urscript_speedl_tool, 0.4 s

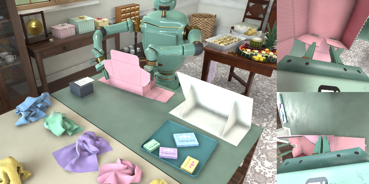R -219 793 1512, 35 73 -59, -72 61 33, 4. L 86 757 1406, -1 100 -1, 53 1 85, 46. Base. Camera 1625, 0 52 86, 100 -1 0

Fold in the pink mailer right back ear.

speedl(in_tool([-0.096, -0.084, 0.005, -1.07, 0.12, -0.24]), a=5) # right
rq_move(239) # right
speedl(in_tool([0.000, 0.000, 0.000, 0.00, 0.00, 0.00]), a=5) # left
rq_move(144) # left
set_base([0.000, 0.000, 0.000])
